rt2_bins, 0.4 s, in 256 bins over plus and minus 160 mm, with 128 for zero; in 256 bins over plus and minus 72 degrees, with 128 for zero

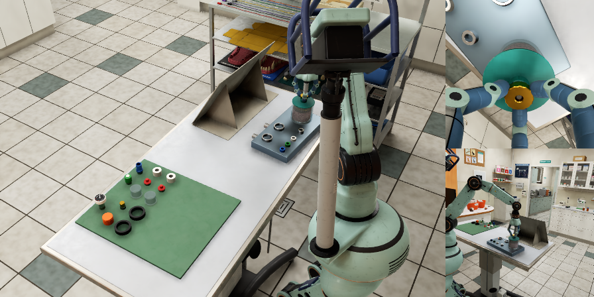R 422 -273 153, -1 0 -100, 64 -76 0, 25, tips 0 -21 146, 17 11 146, -17 10 146. Base. Camera -574 1036 1225, 58 -50 -64, -66 -75 0

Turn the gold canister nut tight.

0 128 128 128 127 128 62 237 128 128 128 128 128 128 128 128 128 128 128 128
